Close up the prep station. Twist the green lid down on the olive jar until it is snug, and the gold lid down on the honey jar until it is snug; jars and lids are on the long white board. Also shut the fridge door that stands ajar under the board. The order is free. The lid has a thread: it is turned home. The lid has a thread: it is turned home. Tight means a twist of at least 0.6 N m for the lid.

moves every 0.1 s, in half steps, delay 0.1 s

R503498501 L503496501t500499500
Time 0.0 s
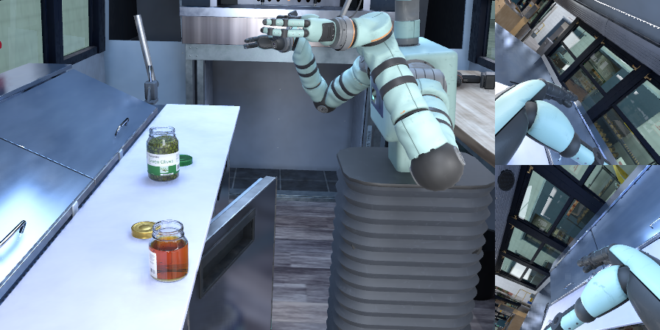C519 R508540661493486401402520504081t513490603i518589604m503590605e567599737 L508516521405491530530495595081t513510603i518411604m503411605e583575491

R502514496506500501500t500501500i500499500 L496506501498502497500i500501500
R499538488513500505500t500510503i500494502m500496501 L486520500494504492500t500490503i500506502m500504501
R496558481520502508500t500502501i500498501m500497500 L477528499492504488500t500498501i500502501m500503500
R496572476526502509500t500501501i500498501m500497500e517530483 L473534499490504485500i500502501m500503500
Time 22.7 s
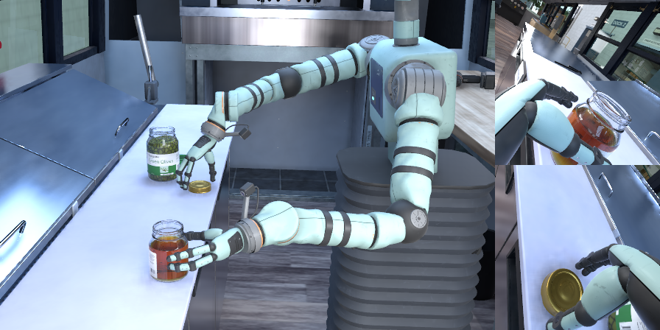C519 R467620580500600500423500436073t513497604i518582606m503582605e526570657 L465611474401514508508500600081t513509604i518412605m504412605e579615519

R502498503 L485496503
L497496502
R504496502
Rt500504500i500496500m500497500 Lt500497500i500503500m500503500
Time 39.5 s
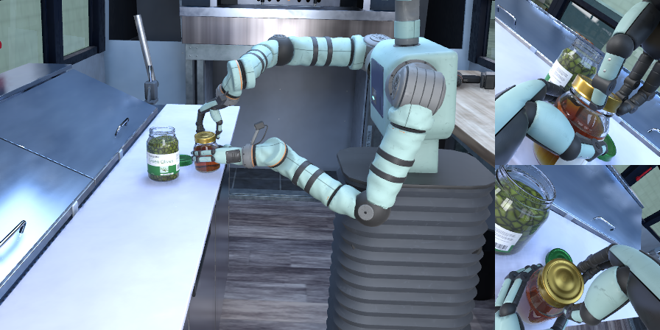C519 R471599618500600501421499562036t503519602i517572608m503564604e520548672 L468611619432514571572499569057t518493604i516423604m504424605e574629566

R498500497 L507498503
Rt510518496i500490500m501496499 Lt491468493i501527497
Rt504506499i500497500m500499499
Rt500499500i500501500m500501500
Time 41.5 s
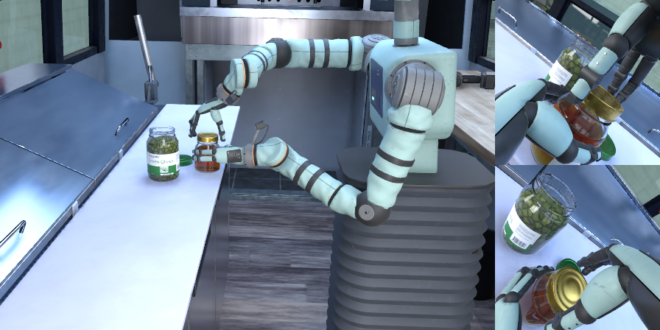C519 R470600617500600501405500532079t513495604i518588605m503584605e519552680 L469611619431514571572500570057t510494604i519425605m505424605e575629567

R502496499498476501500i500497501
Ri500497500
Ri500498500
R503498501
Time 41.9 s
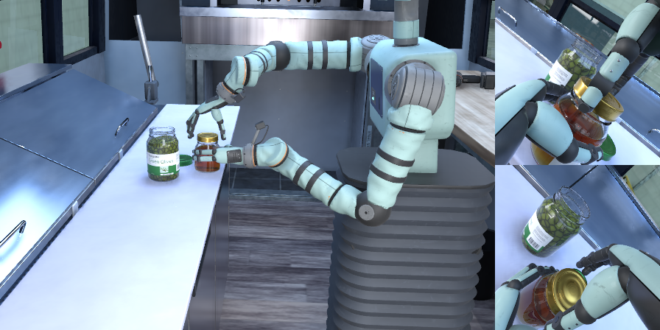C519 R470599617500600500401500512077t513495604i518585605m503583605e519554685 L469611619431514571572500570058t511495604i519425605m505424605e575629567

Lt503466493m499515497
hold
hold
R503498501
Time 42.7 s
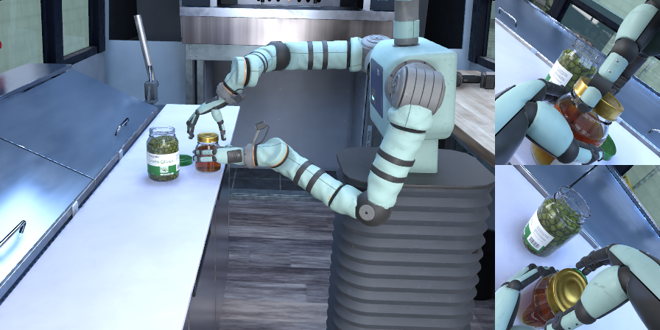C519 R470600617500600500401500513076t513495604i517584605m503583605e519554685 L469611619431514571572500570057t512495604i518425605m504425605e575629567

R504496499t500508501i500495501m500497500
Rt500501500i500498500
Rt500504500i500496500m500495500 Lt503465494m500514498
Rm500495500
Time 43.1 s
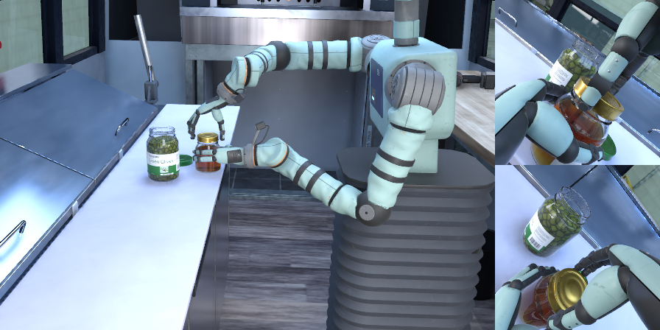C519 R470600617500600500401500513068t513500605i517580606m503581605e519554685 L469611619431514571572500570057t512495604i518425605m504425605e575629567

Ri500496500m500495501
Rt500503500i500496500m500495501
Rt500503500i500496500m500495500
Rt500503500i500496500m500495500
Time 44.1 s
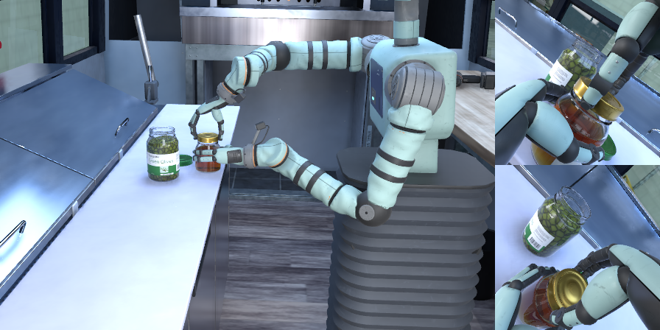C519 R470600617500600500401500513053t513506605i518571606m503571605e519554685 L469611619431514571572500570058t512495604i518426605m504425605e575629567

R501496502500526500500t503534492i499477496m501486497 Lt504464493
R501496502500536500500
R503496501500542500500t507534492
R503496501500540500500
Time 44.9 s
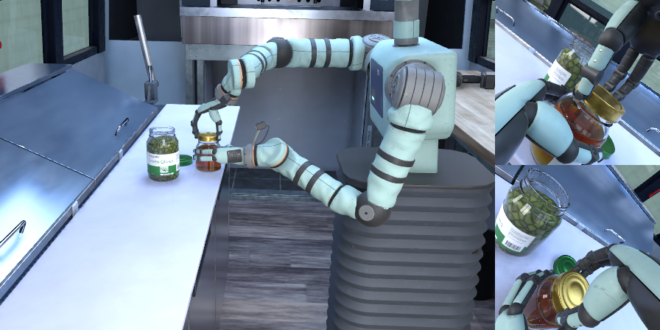C519 R470599617500600501414500550050t507508604i520569605m505572605e520550674 L469611619432514572573500569057t512496604i519426605m505425605e575629566

Lt506464493i497524497m499513498
R503498505499504498500t515534492
R503498505499512498500
R503496505500522500500
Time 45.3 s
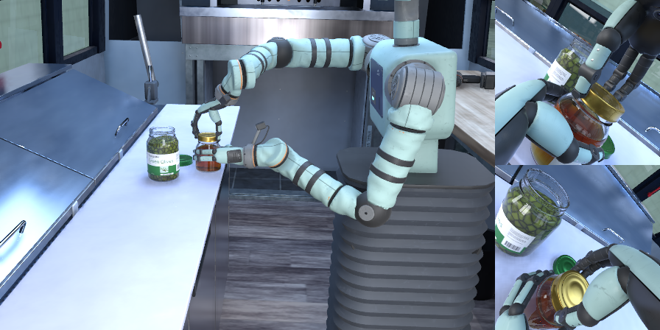C519 R470599617500600501414500551050t509508605i520569605m504572605e520550674 L469611619432514572573501569057t512496604i518426605m504425605e575629566

R502498503500526500500
R502498503500526500500
R503496505500518500500
Rt504530493i496481496 Lt508463493
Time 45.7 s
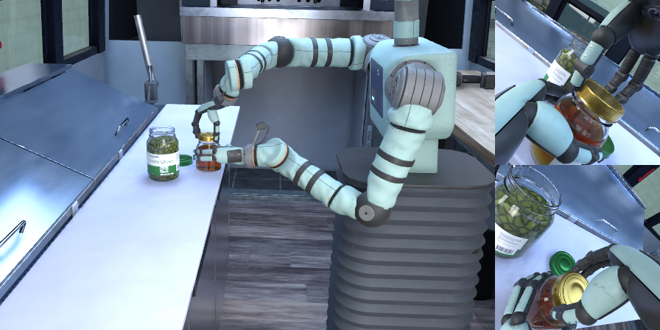C519 R470599616500600500422500563047t518510605i520567605m504572605e520549669 L469611619432514572573501568057t511496604i518427605m504425605e575629566

hold
Rt501529493m499484496
R505498504t500522496i498486498m500488498
Rt500508499i499495499m500496499
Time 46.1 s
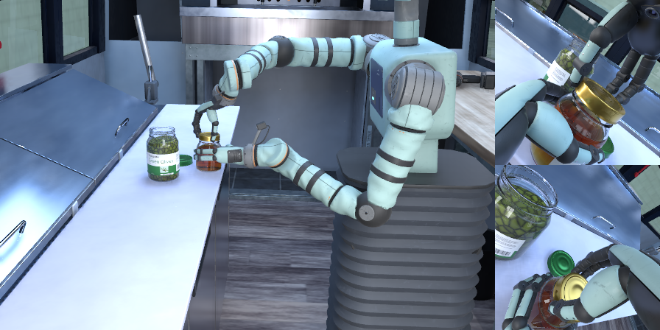C519 R470599617500600500424500565046t520511605i519567605m504572605e520549669 L469611620432514572573501569058t511497604i518427605m504426605e575629566

Rt501500500i500501500m500501500
Rt501499500i500501500m500501500
Rt500499500i500501500m500501500
Rt499499500i499501500m500502500
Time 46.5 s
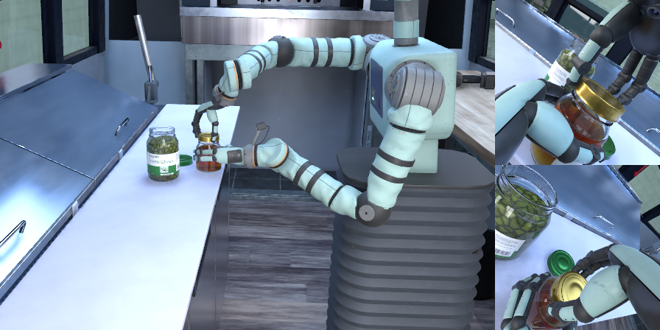C519 R470599617500600500424500565051t521508605i520570605m504574605e520549669 L469611619431514571572501569058t513497604i517427605m504426605e575629566

Rt497495500i499504500m500505500
Rt494489499i498509500m500510500
Rt491485499i498513500m499512500
Rt494491500i499509500m499508500 Lt502463493m500511498
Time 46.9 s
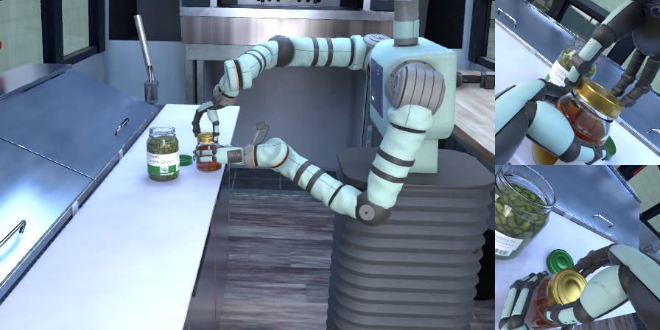C519 R470599617500600500425500566062t519503605i519575606m504579606e520549669 L469611619431514571572501570057t516496604i517427605m503426605e575629567

R503498501t497497500i499503500m500502500
Rt499502500i500499500m500498500 Lt500463493
Rm500497500
hold
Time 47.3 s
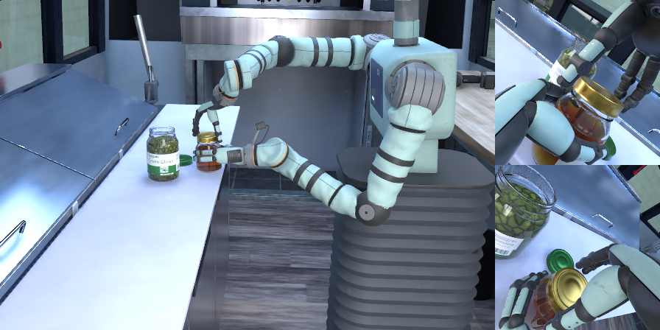C519 R470599617500600500425500566078t513494605i518584606m504586606e520549669 L469611619431514571572500570057t517496604i516427605m503427605e575629567

R503498501500496500500 Lt500463493m501511498
R503498501500470500500
R501498502500442500500
R502496503500420500500 Lt500463493i500524497
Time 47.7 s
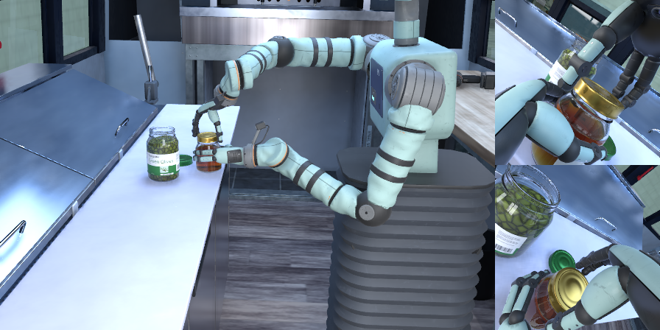C519 R470600617501600500418500558076t513495604i518583606m503584606e520549671 L469611619431514571572500570057t515496604i517427605m504426605e575629567

R502496503499406498500
R502496503497402499500
R502498503498402501500
R502498503498412501500
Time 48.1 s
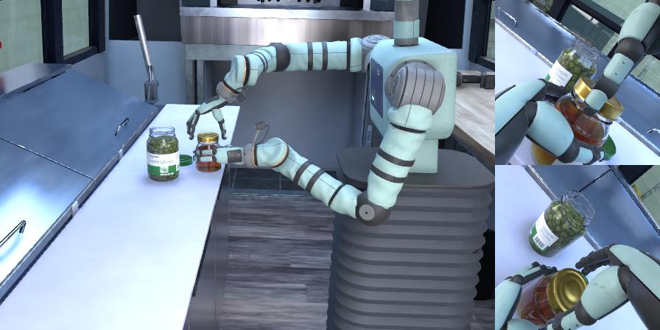C519 R470599617501600500400501494076t513495604i518583606m503584606e520557689 L469611619431514571572500570057t513496604i517427605m504426605e575629567

R501496502498430501500
R500496500500460500500
hold
R502498499499498498500
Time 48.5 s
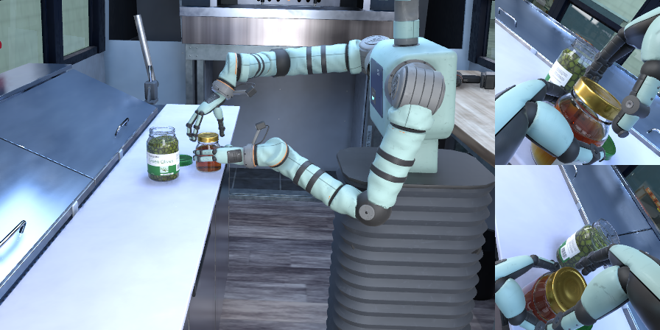C519 R470599618499600501416500445076t513495604i518583606m503584606e521561697 L469611619431514571572500570057t513496604i517426605m504426605e575629567

hold
hold
R503498501t500503500i500498500m500498500
R504498502t500506500i500496500m500496500
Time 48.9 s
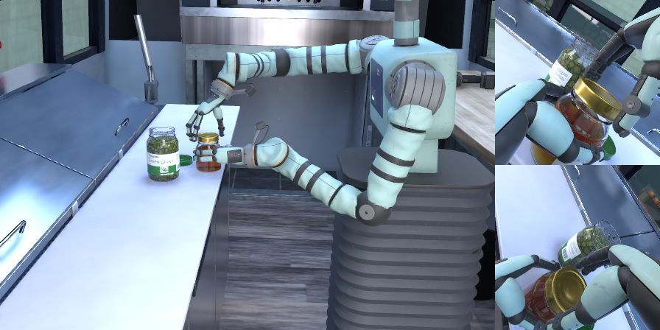C519 R470599618500600500417500445076t513495604i518583606m503584606e521561697 L469611619431514571572500570057t513496604i517426605m504426605e575629567

Rm500496500
Rt500505500i500497500m500496500
Rt500505500i500497500m500496500 Lt501464493
Rt500505500i500497500m500496500
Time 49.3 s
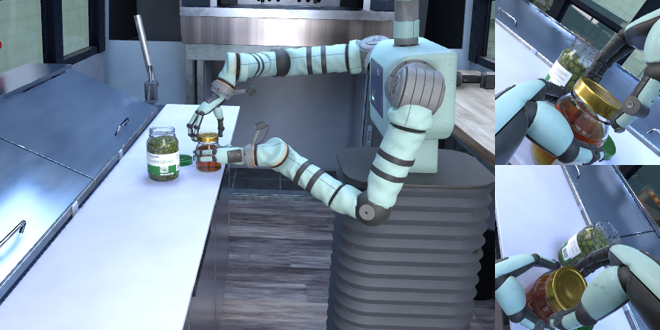C519 R470599618500600500417500445064t513502604i518579606m503579606e521561698 L469611619431514571572500570057t513496604i517426605m504426605e575629567

Rt500505500i500497500m500495500
Rt500505500i500497500m500495500
Rt500500501i500497500m500495500
Rt500499500i500497500m500495500
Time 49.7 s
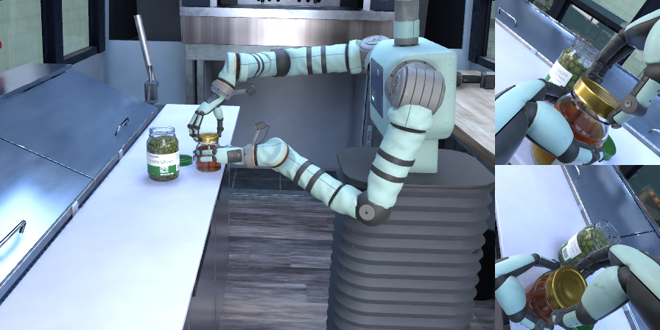C519 R470599618500600500417500445056t513506604i518575606m504573606e521561698 L469611619431514571572500570057t513496604i517426605m504426605e575629567

Ri500496500m500500499
Rt500505500i500498500m500499499
Rt501519499i500490500m500494499
Rt502531495i499482499m500489499
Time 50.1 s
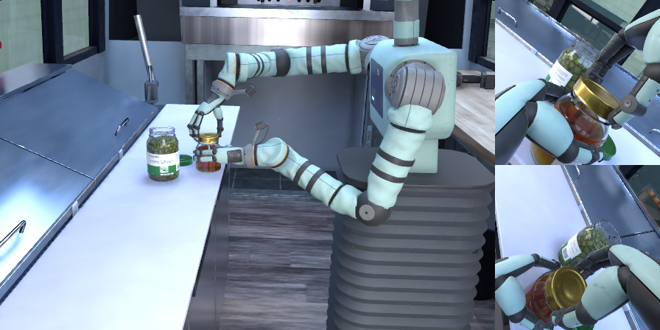C519 R470600618500600500417500445055t513506605i518574606m504572605e521561698 L469611619431514571572500570057t512496604i517426605m504426605e575629567

Rt502533493i499479498m500488498
R503498501500502500500t503534492i499477497m500486498
R504498502500510500500i499477496
R507498503500520500500m501486497
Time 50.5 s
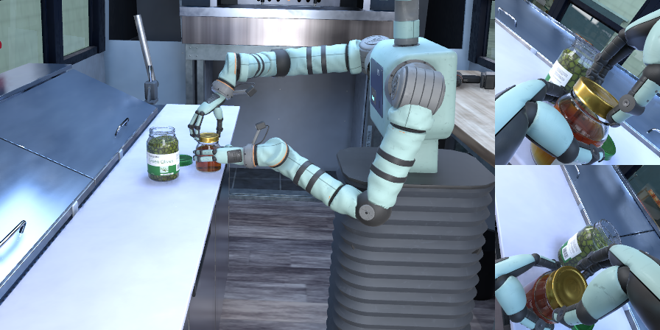C519 R471600618500600500416500446051t512509605i518573606m503571605e521561698 L469611619431514571572500570057t512496604i517426605m504426605e575629567

R509498503500526500500
R509498503500530500500
R508498504500534500500t509532492m500484497
R505498504502534499500
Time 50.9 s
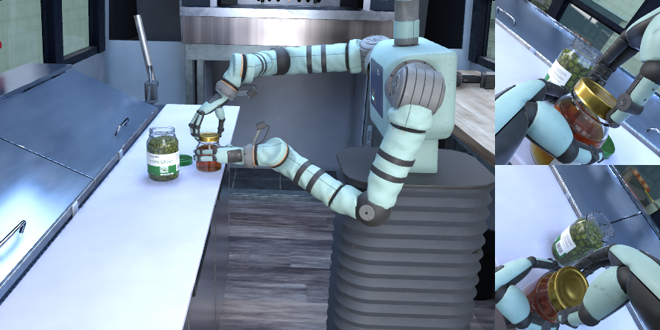C519 R472599618500600500407500463051t505510604i520573605m505574605e521560697 L469611619432514572572500569057t511496604i518427605m504426605e575629567

R505498504502530499500t514531493m499481497
R503498505502526499500t517531493
R502498503501518497500t519531492i496476496
Lt505464493i499523497
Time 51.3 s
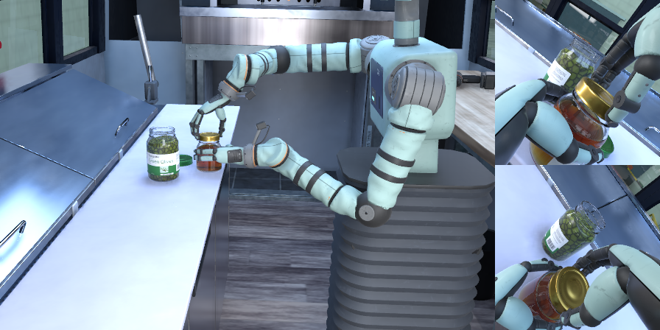C519 R472599618499600500402499480051t503511604i521573605m506575605e520558694 L469611619432514572573500568057t511496604i518427605m504426605e575629566

Rt521532492i495476496m497481496
hold
R503500505502508499500
R503500505502512499500
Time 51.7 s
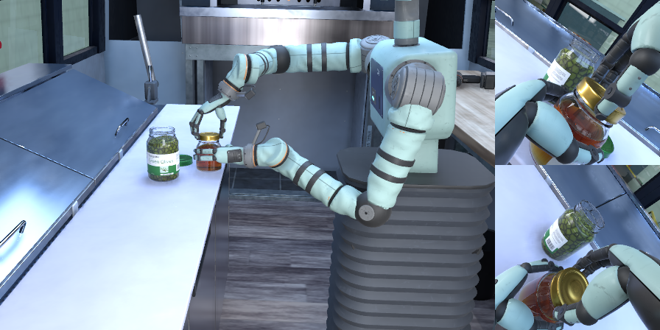C519 R472599618500600500402500481051t512510605i520572605m504575605e520558693 L469611619432514572573501568057t511496604i519427605m505425605e575629566

R503500505502516499500
R503500505502518499500 Lt507464493m498513498
R505502507501518497500
R503502508501514497500t504528492m500480496
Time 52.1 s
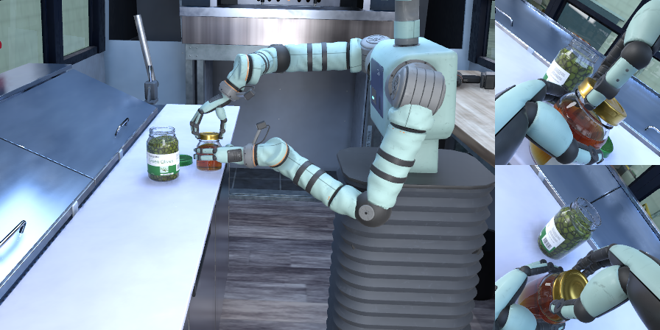C519 R472599618499600500401499489047t520513605i519571605m503575605e520557692 L469611620432514572573501568057t510496604i520427605m505426605e575629566

Rt501526493m500479496
Lt509463493
hold
Rt500520496i498483499m500484498
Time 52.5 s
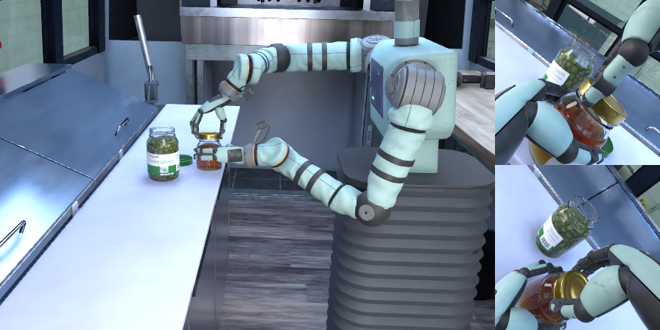C519 R472599618500600500400500492047t520513605i519571605m504575605e520557691 L469611620432514572573501568057t510496604i520427605m504426605e575629566

Rt500507499i499494500m500494500
Rt500499500i500501500m499500500
Ri499501500m499500500
Rt500498500i499500500m499500500 Lt509463493i497523497m499512498
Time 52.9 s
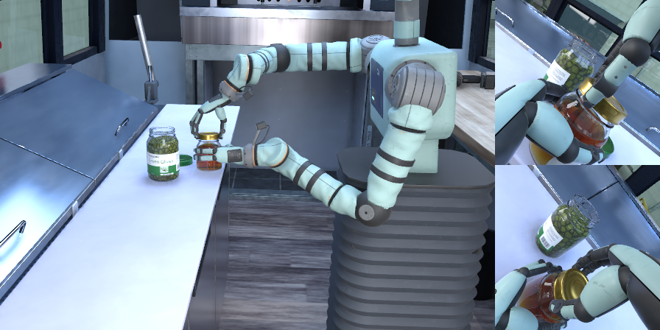C519 R472599618500600500400500493052t520513604i521575605m504579606e520557691 L469611620432514571572501569057t512497604i519427605m504426605e575629567

Rt500497500i498499500m500501500
Rt499493500i498500500m500504500
Rt496485499i497506500m500511499
Rt495486500i497508501m500511500 Lt504463493
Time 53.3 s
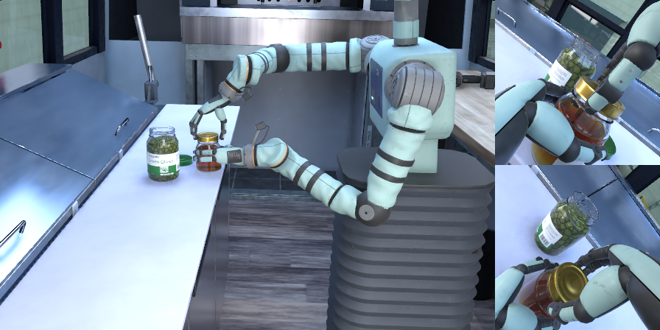C519 R472600619501600500400501494061t520507605i520580605m504581606e520557691 L469611619431514571572501570057t516497604i517427605m503426605e575629567

Rt495491500i496506500m500506500
Rt496497500i498502500m500499500 Lt501463493m501511498
Ri500497501m500496500
Ri501495501m500495500
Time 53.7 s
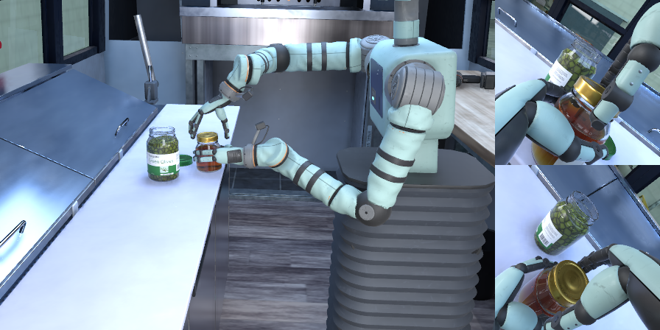C519 R472600619501600500400501494079t514496604i517587605m504588605e520557691 L469611619431514571572500570057t516496604i517427605m503426605e575629567

Rm500496500 Lt500463493
R503494501t499496500i500502500m500501500
R502478499t500493499i500507498m500505500
R501460497t500494499
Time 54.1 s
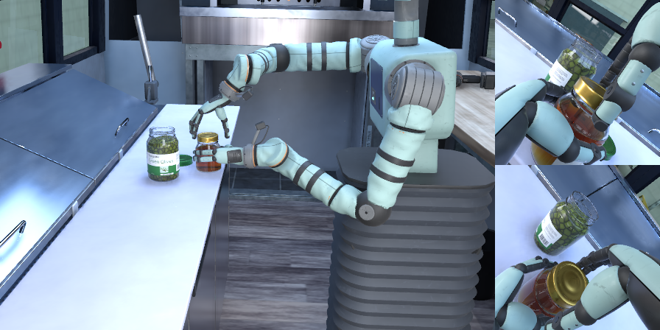C519 R472599619501600500400501494079t513494604i518585605m504585606e520557691 L469611619431514571572500570057t514496604i517427605m503426605e575629567

R499450498t500497499i500503499 L502494499
R499450498 L501490497
R500466500 L501482484500498500500
R502482499 L504478468501494502500e492498471
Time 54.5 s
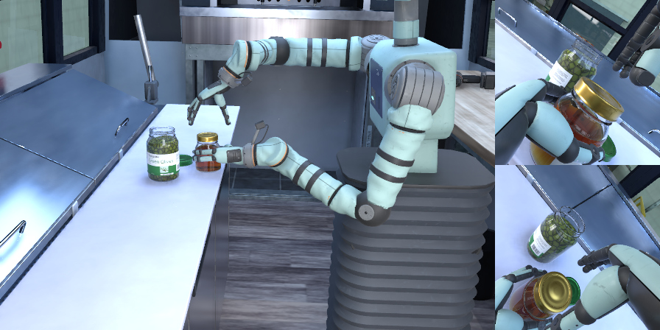C519 R471589618501600500400501494081t513490603i518590604m504589606e520551690 L469610618431514571571500570057t512496604i517426605m503426605e575629567

L506484452501492502500e494498453
L506490438500492500500e504498456
R503496501 L504494429500490500500e513500462
L504496424498488501500e514500464
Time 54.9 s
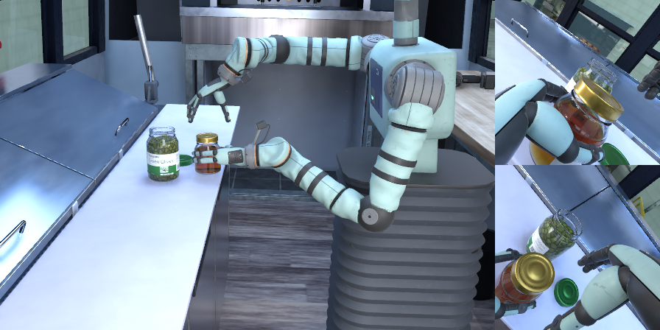C519 R471588618501600500400501494081t513489603i518590604m504589606e520550690 L469608606427514566567500574057t512496604i517426605m503426605e575629559

R501498504500498500500 L504496417498488501500e515500463
R497500507500496500500 L503496413500488500500
R492500513498492501500 L502494408500486500500
R488502518499488503500 L502494404500484500500
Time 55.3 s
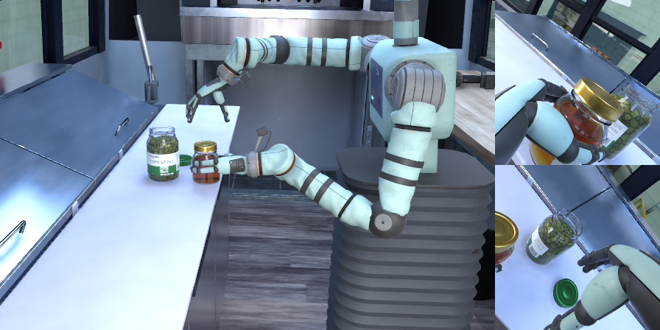C519 R470588619501600500400501492081t513489603i518590604m504589606e520550691 L469608587421514559560500580057t512496604i517426605m503426605e580629550

R485506520501486502500 L501494402500484500500
R483508521500486500500 L499496401500484500500e512492460
R480510524500484500500 L500496395500484500500e511488456
R479512522500482500500 L499494393500484500500e509488460
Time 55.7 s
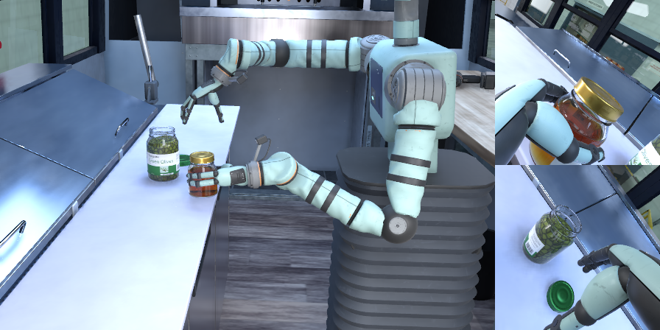C519 R466590623500600500402500481081t513489603i518590604m504589606e520553695 L468608564414514550550500586057t512496604i517426605m503426605e584627542

R479516522500482500500 L497494393498484501500e505486462
R477518523498482501500 L495496391498482501500e501486463
R479520522498482501500 L495494394500482500500e498484465
R479522522500482500500 L494494397500484500500e494484467
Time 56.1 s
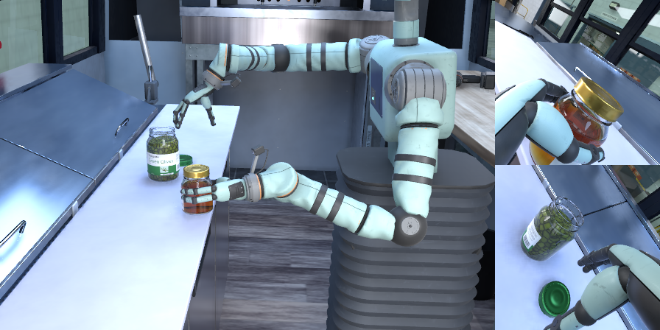C519 R460595628500600500406500467081t513489603i518590604m504589606e521558699 L467608539409514539539500592057t512496604i517426605m503426605e586624533

R479522519500482500500 L494494397500484500500e492484471
R481524518498484501500 L494496397499484498500e488484472
R483524517499484503500 L492494401499484498500t503464493e485482474
R484522516501486502500 L492494404500484500500e481482476
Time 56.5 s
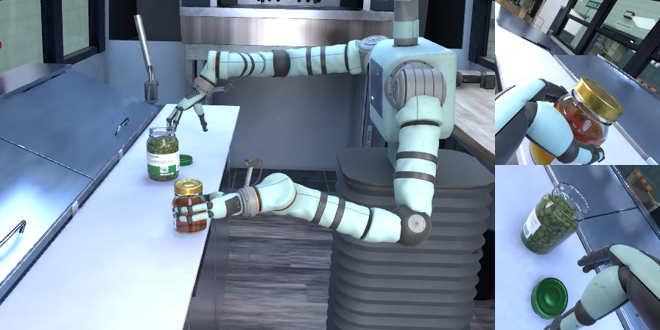C519 R455601631500600500411500455081t513489603i518590604m504589606e522562700 L465608515405514528529500596057t512496604i517426605m503426605e585620525

R486520512500488500500 L491494409498484501500e480482478
R490516510498490501500 L491494414498486501500
R496508508 L492494418500486500500
L492494425499486498500
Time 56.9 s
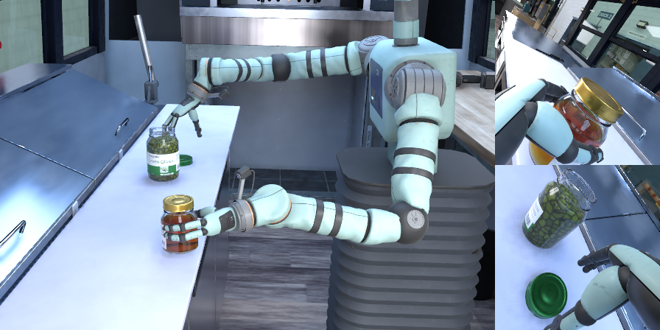C519 R452605633500600500415500447081t513489603i518590604m504589606e523566700 L462608494403513518518500598057t511496604i517426605m503425605e582616520

L492494432499488498500
L494496439500490500500e475482485
L496502452500492500500e478484489
L496506466499494498500
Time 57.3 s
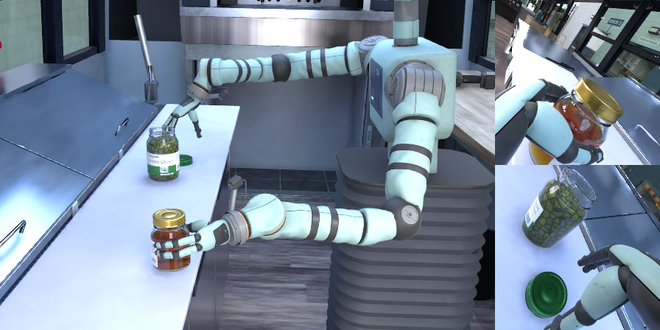C519 R452606634500600500415500447081t513489603i518590604m504589606e523566700 L460609478401513510510500599057t510496604i517426605m503425605e577613517

L499506484
L501504497500498500500t506464493m501513498
hold
hold
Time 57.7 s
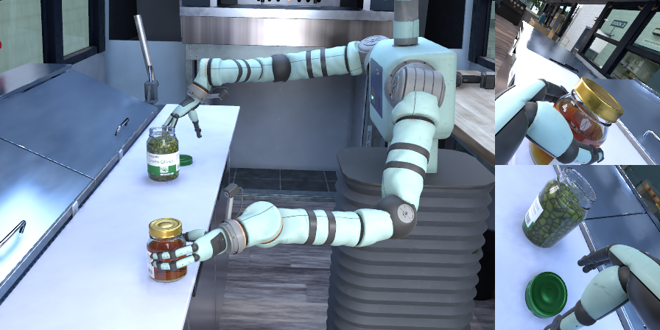C519 R452606634500600500415500447081t513489603i518590604m504589606e523566700 L459611474401514508508500600057t512496604i517426605m503425605e574612517

L502496503
hold
hold
hold
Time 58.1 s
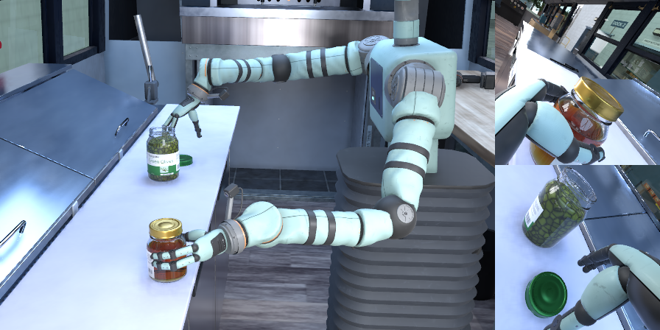C519 R452606634500600500415500447081t513489603i518590604m504589606e523566700 L459611474401514508508500600057t512496604i517426605m503425605e574612517

hold
hold
hold
hold
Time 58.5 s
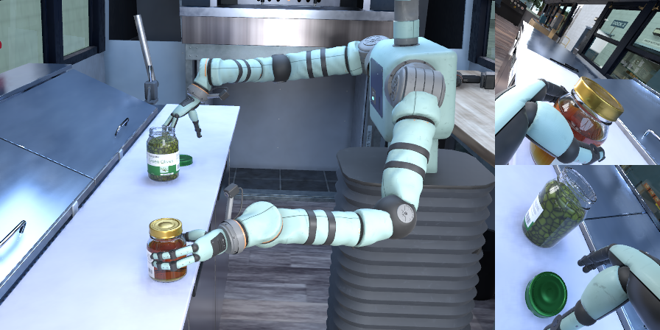C519 R452606634500600500415500447081t513489603i518590604m504589606e523566700 L459611475401514508508500600057t513496604i517426605m503425605e574612517

hold
hold
hold
hold
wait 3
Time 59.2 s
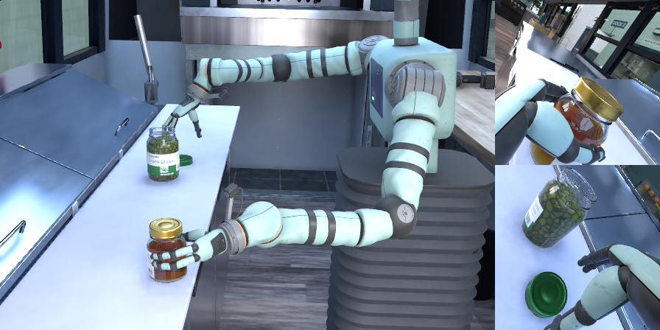C519 R452606634500600500415500447081t513489603i518590604m504589606e523566700 L459611475401514508508500600057t513496604i517426605m503425605e574612517

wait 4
Lt502464493
hold
hold
hold
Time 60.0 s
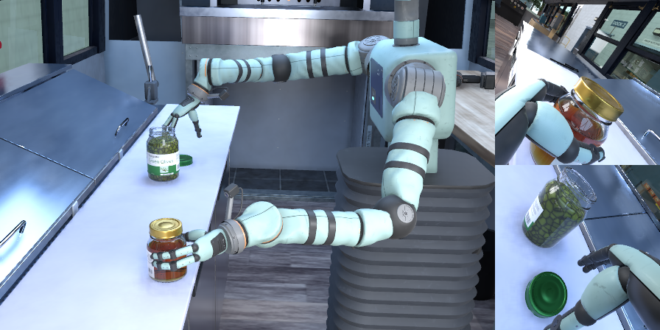C519 R452606634500600500415500447081t513489603i518590604m504589606e523566700 L459611475401514508508500600057t512496604i517426605m503425605e574612517

hold
hold
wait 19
L502498503t503467495i500522498m501511499
Lt501485499i500510500m500505499
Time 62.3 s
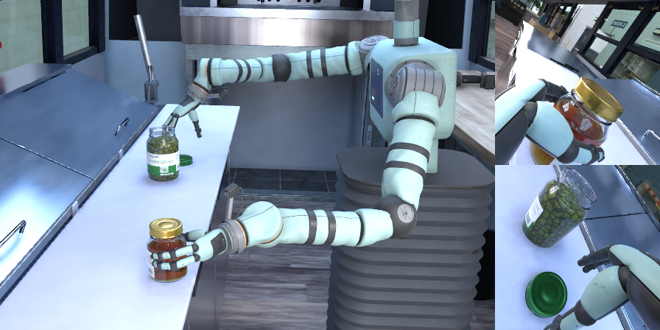C519 R452606634500600500415500447081t513489603i518590604m504589606e523566700 L459611475401514508508500600057t512496604i517426605m503425605e574612517

L501496502t499500500i499500500m499500500
Lt499501500i499499500m500499500
Lt500502500i500499500m500499500
Lt500502500i500499500m500498500
Lt500503500i500497500m500496500
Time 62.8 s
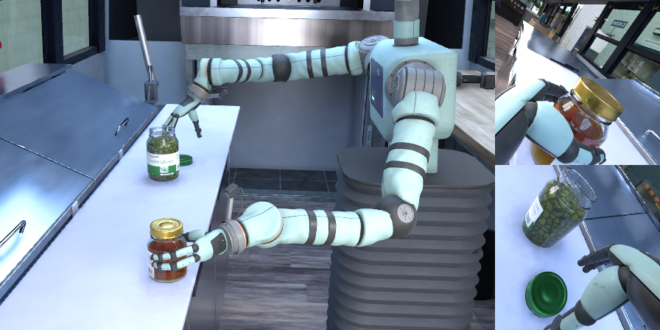C519 R452606634500600500415500447081t513489603i518590604m504589606e523566700 L459611475401514508508500600063t512498604i517423605m503423605e574612517

Lt500509500i500491500m500491500
Lt501512499i501487499m500488500
Lt501508499i501492499m500491500
Lm500496500
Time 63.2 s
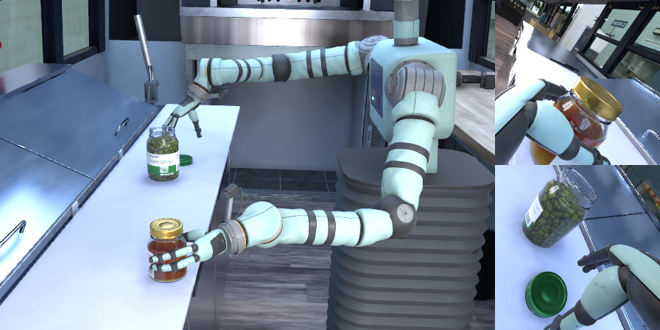C519 R452606634500600500415500447081t513489603i518590604m504589606e523566700 L459611475401514508508500600081t512509604i517412604m503413605e574612517

Li500501500
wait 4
L504496502t500498501i500502501m500503500
L520492501t500501500i500499500m501500500
L543488499
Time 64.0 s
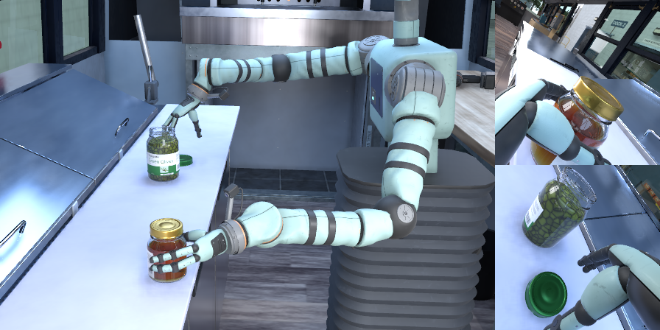C519 R452606634500600500415500447081t513489603i518590604m504589606e523566700 L460611475401514508508500600081t513510603i518412604m503412605e574612517

L562484501m500498500
L573482508500502500500
L569480530500508500500e576496484
L557476558498514501500e571492487
